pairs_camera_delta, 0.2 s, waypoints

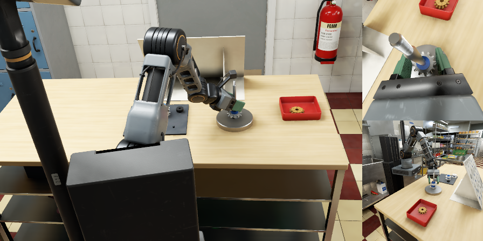R 200 -67 1500, 78 20 59, 45 49 -75, 55. Base. Camera 1747, -8 -81 -57

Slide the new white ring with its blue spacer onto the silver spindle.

position x=+0 y=+5 z=+4 grip=-9 | base forward=+0 left=+0 turn_left=+0.0
